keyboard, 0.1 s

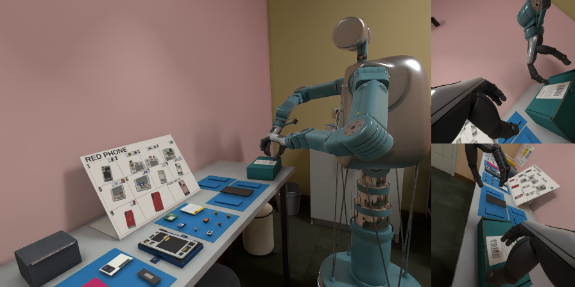R 299 317 1215, 13 99 -1, -93 12 -35, 69, tips 15 7 124, 22 90 125, 4 91 125. L 225 273 1030, -38 79 48, 49 61 -62, 53, tips 15 -13 125, 21 -81 125, 4 -81 125. Base. Camera 433, -2 19 98, 100 9 0

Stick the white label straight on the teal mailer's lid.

R> d9 r6 w11 k2 e3 j1 L> z7
